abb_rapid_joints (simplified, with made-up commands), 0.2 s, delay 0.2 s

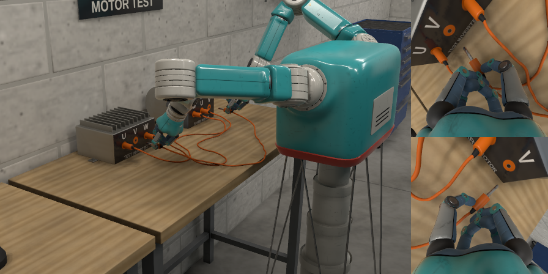R joints 123 37 -133 118 57 -38 -150, 485 -145 50, 52 3 -86, 6 -100 0, 11, tips 0 -18 120, -12 0 96, 0 6 116, 17 0 76. L joints 78 82 -89 130 -127 61 -8, 457 317 52, 51 2 -86, 5 -100 1, 11, tips 0 12 117, -12 0 96, 0 -12 120, 17 0 76. Torso joints 423. Base. Camera -494 1421 600, 54 -77 -34, -82 -58 1
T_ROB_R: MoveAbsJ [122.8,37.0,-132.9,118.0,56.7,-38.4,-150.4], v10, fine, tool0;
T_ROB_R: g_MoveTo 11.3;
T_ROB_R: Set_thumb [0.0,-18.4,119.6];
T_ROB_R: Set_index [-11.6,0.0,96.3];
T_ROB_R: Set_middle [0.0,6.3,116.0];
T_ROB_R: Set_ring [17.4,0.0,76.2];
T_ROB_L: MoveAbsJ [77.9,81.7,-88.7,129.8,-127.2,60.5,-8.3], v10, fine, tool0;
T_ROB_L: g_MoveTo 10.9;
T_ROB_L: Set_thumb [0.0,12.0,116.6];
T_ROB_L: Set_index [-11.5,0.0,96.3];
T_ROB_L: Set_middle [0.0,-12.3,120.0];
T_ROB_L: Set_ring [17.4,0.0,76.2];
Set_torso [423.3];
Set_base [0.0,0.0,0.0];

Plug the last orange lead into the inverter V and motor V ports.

T_ROB_R: MoveAbsJ [123.0,37.0,-134.3,115.6,57.8,-34.5,-154.9], v60, fine, tool0;
T_ROB_R: g_MoveTo 0.0;
T_ROB_R: Set_thumb [0.0,-9.8,115.6];
T_ROB_R: Set_index [-18.6,0.0,83.6];
T_ROB_R: Set_middle [0.0,-6.5,106.9];
T_ROB_R: Set_ring [17.3,0.0,78.9];
T_ROB_L: MoveAbsJ [78.6,80.1,-89.0,127.6,-127.1,60.6,-7.6], v60, fine, tool0;
T_ROB_L: g_MoveTo 0.0;
T_ROB_L: Set_thumb [0.0,1.6,109.6];
T_ROB_L: Set_index [-17.9,0.0,84.2];
T_ROB_L: Set_middle [0.0,3.2,110.6];
T_ROB_L: Set_ring [17.5,0.0,79.9];
Set_base [0.1,0.0,0.0];
